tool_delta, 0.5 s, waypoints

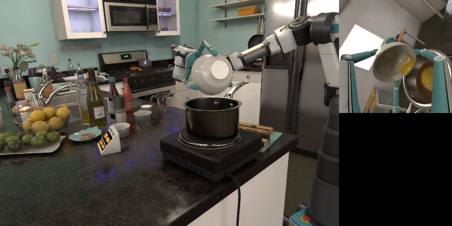R 124 99 714, 22 14 -97, -3 99 14, 107, tips 0 -59 198, 50 31 199, -52 34 199. Base. Camera 371, -2 28 96, 100 5 0

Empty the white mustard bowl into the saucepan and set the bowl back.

R499492490546500500485t500536495i453471490m548468490 B500500500
